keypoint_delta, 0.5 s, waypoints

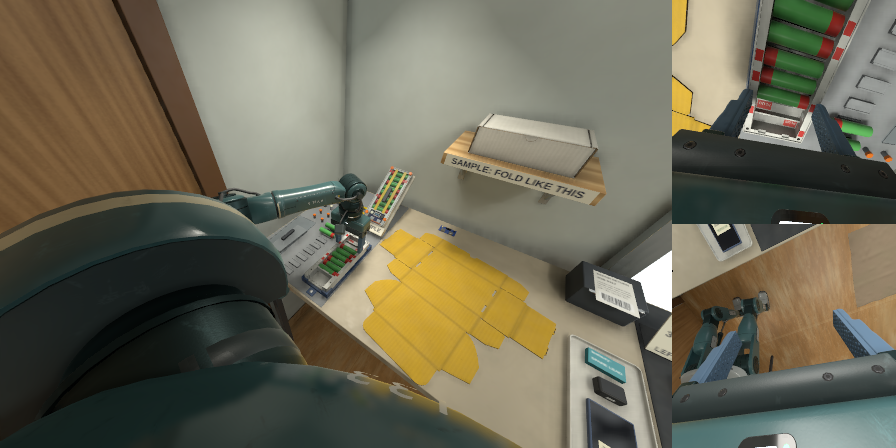R 455 211 -199, 0 100 0, 68 0 -73, 110. L 42 526 503, 0 100 0, -81 0 58, 71. Base. Head 47 41. Camera 576, 0 66 75, 100 0 0

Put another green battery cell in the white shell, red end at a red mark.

R500500500 L482489522479501434521501571 B500500500 E500500
